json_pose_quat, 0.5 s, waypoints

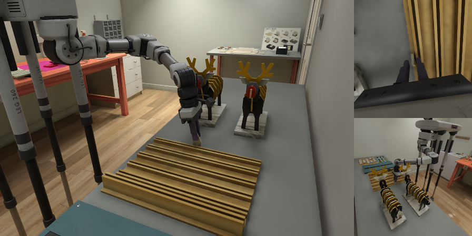R 702 112 61, 21 0 -98, 4 -100 1, 19. Base. Camera 955 -640 493, -37 83 -41, 92 40 -2
{"arm": {"position": [0.702, 0.112, 0.061], "rotation": [0.002, 0.994, 0.019, 0.104], "gripper": 0.019}, "base": [0.000, 0.000, 0.000]}

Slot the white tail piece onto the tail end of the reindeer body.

{"arm": {"gripper": 0.000}}
